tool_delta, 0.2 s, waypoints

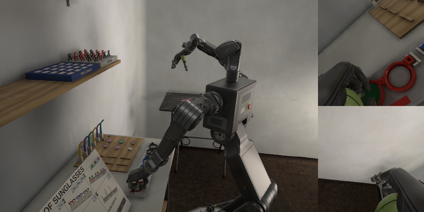R 148 329 1680, 0 100 0, -77 0 64, 96, tips 15 -12 123, 21 106 124, 4 106 125, -13 107 122, -28 104 102. L -93 772 959, -2 100 0, 98 2 -17, 5, tips 17 -32 102, 19 -61 104, 7 -43 74, -10 -40 66, -22 -39 60. Base. Camera 782, 0 34 94, 100 -1 0

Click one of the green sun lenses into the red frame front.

R502502500500500500500 L501502514499501500511t501506506i498490508m500500500r500500500l500500500 B500500500
